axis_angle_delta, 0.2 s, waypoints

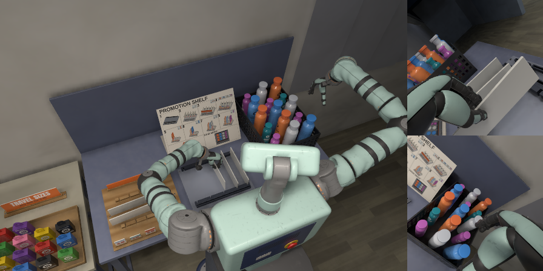R 396 -482 436, -24 8 -97, 97 -8 -24, 81, tips 13 -10 103, 18 89 104, 3 90 105. L 429 -38 102, -11 -7 -99, 2 100 -7, 0, tips 13 -32 105, 20 -45 105, 6 -45 106. Base. Camera -278 297 1348, 58 -22 -79, -37 -93 -1

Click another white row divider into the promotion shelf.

right position: 0.0 0.0 0.0; rotation: -0.21 0.00 0.98 0.9; thumb: 0.0 0.0 0.0
left position: -0.3 -0.1 -0.6; rotation: -0.30 -0.78 -0.55 1.8; thumb: 0.1 -0.8 -0.2; index: -0.1 0.4 -0.1; middle: 0.0 0.5 -0.3
base: 0.0 0.0 -0.1
